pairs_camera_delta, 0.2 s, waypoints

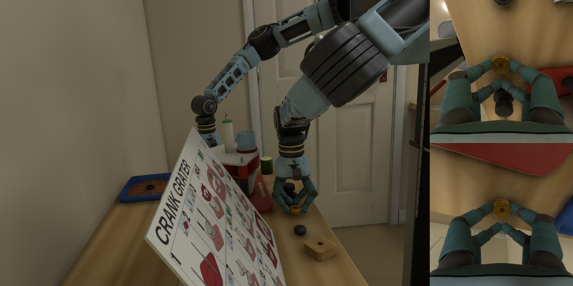R -12 90 1135, 10 96 28, -96 17 -22, 24, tips 19 -19 130, 19 21 131, -19 6 126, -19 -6 127. L 198 154 831, 11 96 27, -99 8 12, 23, tips 18 19 130, 19 -21 131, -19 -6 127, -19 6 127. Base. Camera 414, -10 -96 -27

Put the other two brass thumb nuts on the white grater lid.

R: position x=-1 y=-42 z=-16 rotation rx=-0.5 ry=-4.6 rz=-1.4 grip=-14 thumb thumb_x=+0 thumb_y=+13 thumb_z=-4 index index_x=+0 index_y=-21 index_z=-7 middle middle_x=+0 middle_y=-5 middle_z=-2 ring ring_x=+0 ring_y=+5 ring_z=-2 | L: position x=-2 y=-44 z=-11 rotation rx=-1.3 ry=-11.4 rz=-2.8 grip=-14 thumb thumb_x=+0 thumb_y=-12 thumb_z=-4 index index_x=+0 index_y=+21 index_z=-8 middle middle_x=+0 middle_y=+6 middle_z=-3 ring ring_x=+0 ring_y=-6 ring_z=-3 | base forward=+0 left=+0 turn_left=+0.0
